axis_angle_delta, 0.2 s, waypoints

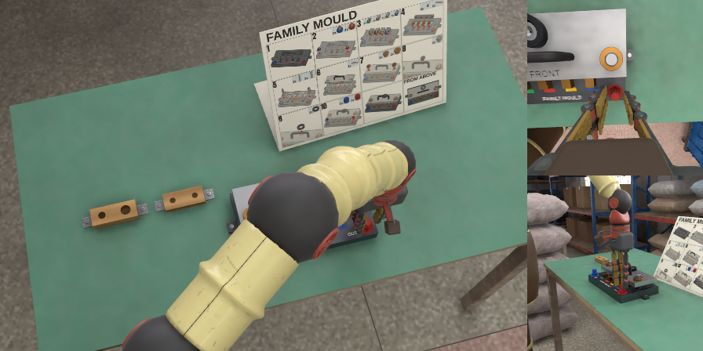R 194 -619 74, 0 0 -100, -34 -94 0, 31. Base. Camera -99 -149 1433, 33 -23 -91, -56 -83 1

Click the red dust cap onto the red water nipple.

position: 0.0 0.1 3.3; gripper: 7.0
base: 0.0 0.0 0.0
